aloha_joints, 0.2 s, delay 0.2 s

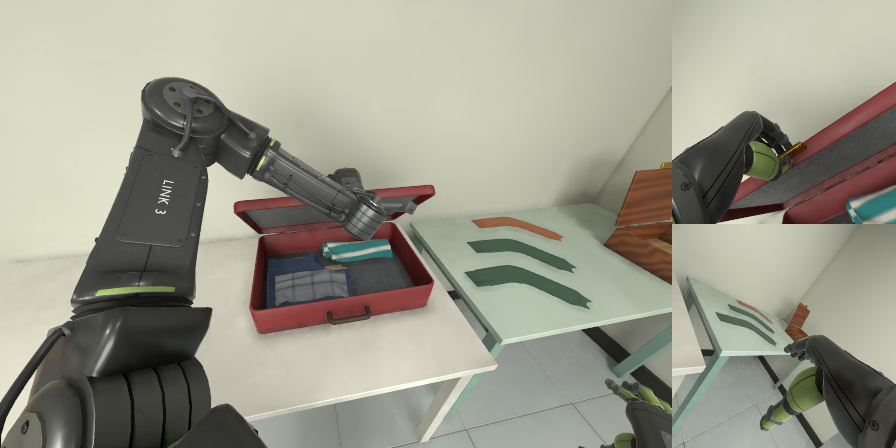R joints 69 64 -103 123 -11 -60 102, 503 -239 182, 49 2 -87, 87 -1 49, 96, tips 15 -13 123, 22 106 124, 4 107 126, -13 107 122, -28 104 102. L joints 133 39 -147 114 33 -93 125, 560 376 410, 48 53 -70, -48 -51 -72, 3, tips 15 -40 123, 22 -58 125, 4 -59 125, -12 -59 121, -28 -57 109. Torso joints 474. Base. Head 37 34. Camera 91 52 701, 66 50 -56, 61 -80 0
[2.316, 0.688, -2.568, 1.998, 0.585, -1.621, 2.180, 0.03, 0.015, -0.040, 0.123, 0.022, -0.058, 0.125, 0.004, -0.059, 0.125, -0.012, -0.059, 0.121, -0.028, -0.057, 0.109, 1.207, 1.109, -1.799, 2.147, -0.186, -1.044, 1.782, 1.00, 0.015, -0.013, 0.123, 0.022, 0.106, 0.124, 0.004, 0.107, 0.126, -0.013, 0.107, 0.122, -0.028, 0.104, 0.102, 0.474, 0.000, 0.000, 0.000, 0.651, 0.600]

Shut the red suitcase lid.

[2.303, 0.705, -2.575, 1.936, 0.557, -1.563, 2.154, 0.00, 0.016, -0.055, 0.117, 0.020, -0.048, 0.121, 0.004, -0.057, 0.124, -0.012, -0.057, 0.121, -0.028, -0.057, 0.109, 1.207, 1.108, -1.799, 2.146, -0.185, -1.044, 1.781, 1.00, 0.015, -0.013, 0.123, 0.022, 0.106, 0.124, 0.004, 0.107, 0.126, -0.013, 0.107, 0.122, -0.028, 0.105, 0.102, 0.474, -0.014, -0.014, 0.000, 0.650, 0.600]
